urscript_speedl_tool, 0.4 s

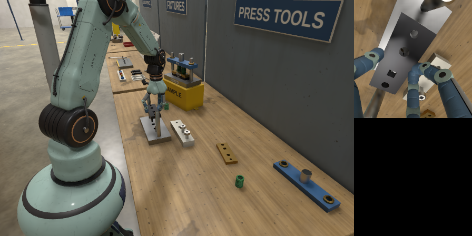R -104 482 945, -1 100 0, 95 1 32, 29, tips 0 -56 147, 5 3 147, -5 3 147. Base. Camera 608, -1 50 87, 100 2 0

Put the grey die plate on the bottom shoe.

speedl(in_tool([0.000, 0.001, 0.049, 0.00, 0.00, 0.00]), a=5)
rq_move(179)
set_thumb([0.000, 0.000, 0.000])
set_index([0.000, 0.000, 0.000])
set_middle([0.000, 0.000, 0.000])
set_base([0.000, 0.000, 0.000])
